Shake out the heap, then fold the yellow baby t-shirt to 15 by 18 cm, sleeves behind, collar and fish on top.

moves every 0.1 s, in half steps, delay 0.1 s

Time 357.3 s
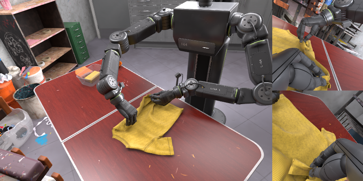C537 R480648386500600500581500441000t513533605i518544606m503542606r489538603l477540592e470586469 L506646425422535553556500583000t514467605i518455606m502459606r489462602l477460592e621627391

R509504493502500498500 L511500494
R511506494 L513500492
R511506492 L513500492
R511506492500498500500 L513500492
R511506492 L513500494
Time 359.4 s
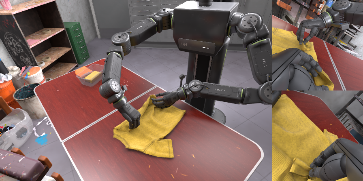C537 R483651383500600501581500441000t513533605i518544606m503542606r489538603l477540592e472587465 L510646422422534553556500583028t512481604i518440605m503441605r490442602l477440592e626626390

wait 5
L504496499
L513490494496502497500
L520484487495504493500
L527480482493506491500e513452464
L529476480492506489500e512442457
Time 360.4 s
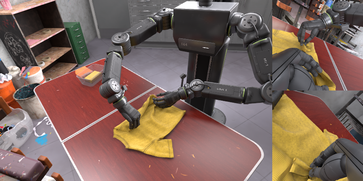C537 R483651383500600501581500441000t513533605i518544606m503542606r489538603l477540592e472587465 L512645420423536553557500582026t512480604i518442605m504441605r490441602l477439592e627625389

L527474480488508484500
L527472482483508479500
L525470481477510474500
L525470481474512472500
L523470481470512469500
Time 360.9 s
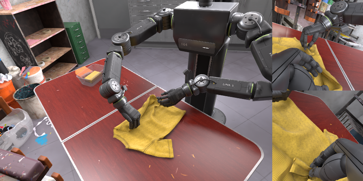C537 R483651383500600501581500441000t513533605i518544606m503542606r489538603l477540592e472587465 L517641416431550552561501579026t512480604i518442605m504441605r490441602l477439592e628612380

L523470481468514467500
L521470481469514465500
L519472481469514465500e470402469
L517474482469512465500e465404475
L514476484468512467500
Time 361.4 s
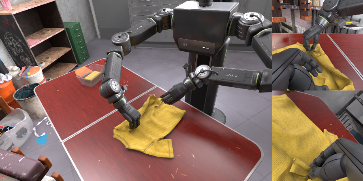C537 R483651383500600501581500441000t513533605i518544606m503542606r489538603l477540592e472587465 L521636412448573545568503573026t512480604i518442605m504441605r490441602l477439592e625595373

L512478486468512467500
L508480489470512467500
L505482491472512470500
L503484492474512472500
L501486492475510474500
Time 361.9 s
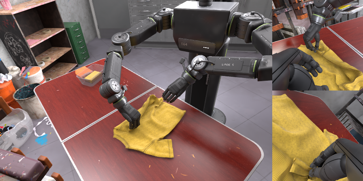C537 R483651383500600501581500441000t513533605i518544606m503542606r489538603l477540592e472587465 L524633409468589532574502567026t512480604i518442605m504441605r490441602l477439592e618580370

L499490494479508477500e455450504
L497492495481506479500
L496494497486506484500
hold
hold
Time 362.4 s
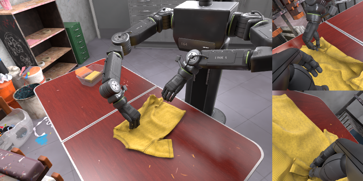C537 R483651383500600501581500441000t513533605i518544606m503542606r489538603l477540592e472587465 L524632407482596521578500563026t512480604i518442605m504441605r490441602l477439592e610571370

hold
L502498502498500500500
hold
hold
hold
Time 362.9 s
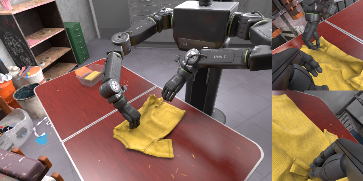C537 R483651383500600501581500441000t513533605i518544606m503542606r489538603l477540592e472587465 L524631407484597520578500563026t512480604i518442605m504441605r490441602l477439592e609570371

Rt505537478i497479489m501491494r500502500l499502500
Rt502518491i499493496m501502498r500506500l498510501
Rt500493499i499510500m501513500r499517500l498520501
Rt499484500i499515500m500518501r500520500l500518501
Rt499481500i499517499m501517500r500517500l501513499
Rt499486500i500511499m500509500l502506499
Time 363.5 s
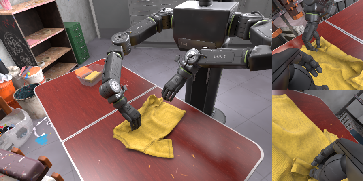C537 R483651383500600501581500441010t513530604i518551606m503552605r489552602l475556593e472587465 L524631407484597520578500563026t512480604i518442605m504441605r490441602l477439592e609570371

Rt500495500i500504500
Rt501500500i500499500l501502500
Rt500501500
Rt500501500
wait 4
R502492502
R502478502
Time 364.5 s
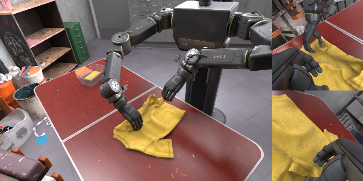C537 R483651383500600501581500441031t513518605i517560605m503561605r489561602l477563592e472587465 L524631407484597520578500563026t512480604i518442605m504441605r490441602l477439592e609570371

R502466502
R502456502500502500500
R502454502
R502452502498502500500
R501460504
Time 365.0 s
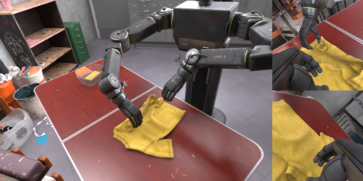C537 R483644383500600501581500441031t513518605i517560605m503561605r489561602l477563592e471584466 L524631407484597520578500563026t512480604i518442605m504441605r490441602l477439592e609570371

hold
R502486502
hold
hold
hold
R502492512 L504504501498500500500
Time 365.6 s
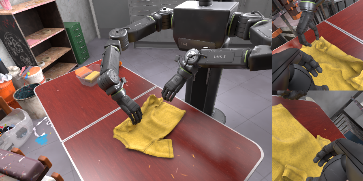C537 R483640383500600500580500441031t513518605i517560605m503561605r489561602l477563592e470582467 L524631407484597520578500563026t512480604i518442605m504441605r490441602l477439592e609570371

R505486523 L508506499496500497500
R507482535 L512510498495500495500
R512478542 L514512498493500495500
R513480548 L516516498491500493500
R517480553e475476547 L516518498489500492500
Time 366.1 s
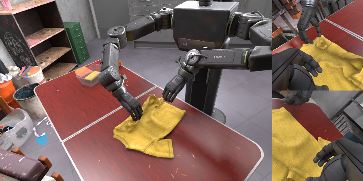C537 R484638387500600500580500441031t513518605i517560605m503561605r489561602l477563592e467580472 L525633407485597518578500563026t512480604i518442605m504441605r490441602l477439592e609570371

R522486560502498500500e475480549 L518520499489500492500
R527492565502496500500e478482551 L519522497489500492500
R534496574502494500500e476488557 L519524497487500490500
R539498578e479488562 L517524496487500490500
R542502585500494500500 L516528498486500488500
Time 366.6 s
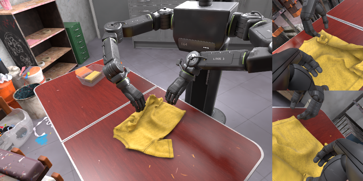C537 R488636398500600500581500442031t513518605i517560605m503561605r489561602l477563592e462576482 L528637406490599511578501563026t512480604i518442605m504441605r490441602l477439592e608571371

R546500588500494500500 L514528500485500490500
R546502588500494500500 L512528502485500490500
R546502586500494498500 L512530502487500490500
R541504577502494498500e491494551 L510530501491500493500
R537504568502494498500 L508530501
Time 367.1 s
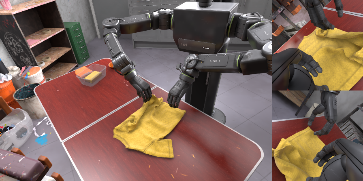C537 R496636414499600499583500445031t513518605i517560605m503561605r489561602l477563592e458575495 L531642405497600502578501563026t512480604i518442605m504441605r490441602l477439592e604573371

R531506553502494500500 L506530501
R524508540500494500500 L506532501
R517516525 L504530501e496518501
R512526516 L504528501e498514500
R507540509 L504526501e498512500
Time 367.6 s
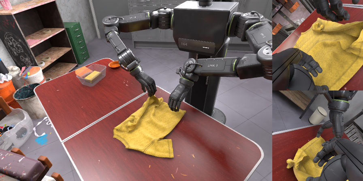C537 R502638424499600500585500448031t513518605i517560605m503561605r489561602l477563592e458574502 L532648405499600500578501562026t512480604i518442605m504441605r490441602l477439592e603577372

R505550507 L504524501
R503552505 L502520500
R503548505 L502516500
R504534503
R502520502500500500500 L502506500
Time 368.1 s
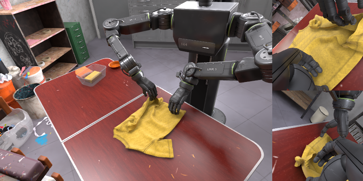C537 R502646426500600500585500448031t513518605i517560605m503561605r489561602l477563592e458579501 L532653405499600500578501562026t512480604i518442605m504441605r490441602l477439592e602579372

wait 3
R502498500
hold
Lm499500500
hold
R502498500
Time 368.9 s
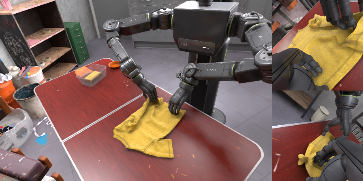C537 R502649426500600500585500448031t513518605i517560605m503561605r489561602l477563592e458580501 L532654405499600499578501562026t512480604i518442605m503442605r490441602l477439592e602580372

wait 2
R502500498t500505500i500495500m500495500r500494500l500496500
hold
R502502498t500505500i500495500m500495500r500494500l500496500 Lm501500500
Rt500505500i500495500m500495500r500494500l500496500 Lt501500500
Rt500504500i500495500m500495500r500494500l500495500 Li500499500
Rt500504500i500495500m500495500r500494500l500495500 Lm500499500
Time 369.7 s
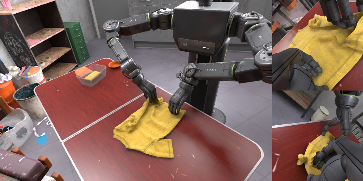C537 R503649425500600500585500448019t513523605i517555605m503555605r489554603l477558592e458580500 L532654405499600500578501562025t512480604i518442605m503442605r490441602l477439592e602580372

Rt500504500i500495500m500494500r500494500l500494500
Rt500505500i500495500m500494500r500494500l500494500
Rt500505500i500495500m500494500r500494500l500494500
Rt500505500i500494500m500494500r501494499l500494500
Rt500505500i500494500m500494500r501493499l500494500
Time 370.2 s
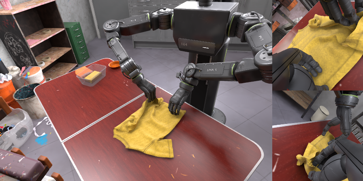C537 R503649425500600500585500448005t513530605i517547606m503547606r489545603l477549592e458580500 L532654405499600500578501562026t513480604i518441605m504441605r490441602l477439592e602580372

Rt500505500i500494499m500494500l500494500 Li500500501
Rt500506500i500493498m500494499r500497500l500494499
Rt500507499i500496499m500497499
Rt501520493i499489496m501493497 Lt500501501
Rt504534483i497481491m502489494
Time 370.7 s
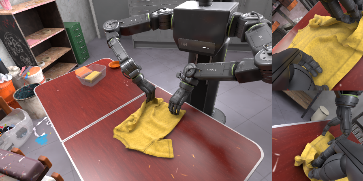C537 R503649425500600500585500448000t513531606i518543606m503541607r490538602l476540592e458580500 L532654405499600499578501562026t513480604i518442606m504441605r490441602l477439592e602580372

Rt506542473i496476486m502486492
hold
Rt506540474 Lt500501500i500499499
hold
hold
R497498504
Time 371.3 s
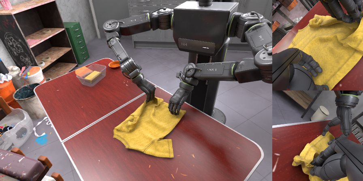C537 R503649425500600500585500448000t513536605i519543606m503540606r490538602l476540591e458580500 L532654405499600500578501562026t513480605i518441605m504441605r490441602l477439592e602580372

R495498509500502498500 Lm500501500
R490498513 Lt500501499
R486500516502504498500
R481500517502506500500
R481500517e497492520
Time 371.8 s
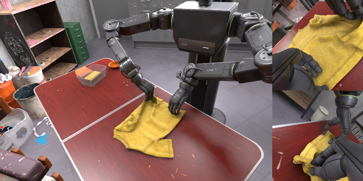C537 R501649427501600500585500447000t513536605i519543606m503540606r490538602l476540591e458580502 L532654405499600500578501562026t513480604i518441605m504442605r490441602l477439592e602580372

R479502519500506500500 Lt500498500r500504500l500504500
R479504519500506500500 Lt500492499i500503500m500502500r500505500l500505500
R481506517500508500500 Lt501487497i500506499m500503499
R481508517 Lm500503499
R486508516500506500500 Lt501494499m500503500r500502500l500503500
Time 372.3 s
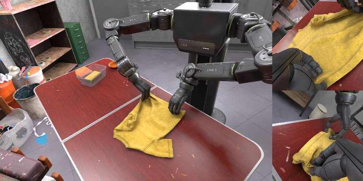C537 R497650431501600501582500443000t513536605i519543606m503540606r490538602l476540591e457580507 L532654405499600499578501562014t513472602i518445604m504444604r490446602l477444592e602580372

R488506512 Lt500501501i500500501m500501500r500502500
R493504509 Lt499504502m500500501r500502500
Lt499504502m500500501r500503500l500502500
Lt499503501l500502500
Lt500502501m500501500r500503500l500502500
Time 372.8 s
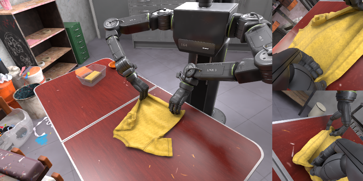C537 R495651432501600500581500442000t513536605i519543606m503540606r490538602l476540591e457580510 L532654405499600499578501562013t513472604i518446605m504446605r490449602l477447592e602580372

Lm500501500l500502500
hold
Lt500501500m500501500
hold
Lt500502500
hold
R502498500500502502500
R504496499
R507492497501502504500
R509488493503500507500
R513484492505500509500
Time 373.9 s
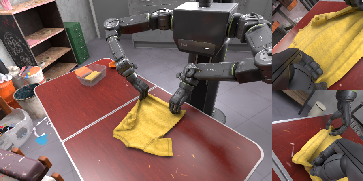C537 R495651432500600501581500441000t513536605i519543606m503540606r490538602l476540591e457580510 L532654405499600499578501562014t513474604i518447605m504447605r490451602l477449592e602580372

R516484490505500509500
R516484488505502509500
R518486486506502511500
R522488485508504513500
R525490483510504514500
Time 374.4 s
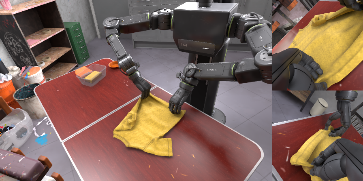C537 R497648430494600504580507441000t513536605i519543606m503540606r490538602l476540591e457577506 L532654405499600499578501562014t513474604i518447605m504447605r490451602l477449592e602580372

R525490481512504516500
R525492479512506516500
R525494479512506516500
R527500480510506516500i495475486
R525504479510506516500e515478438
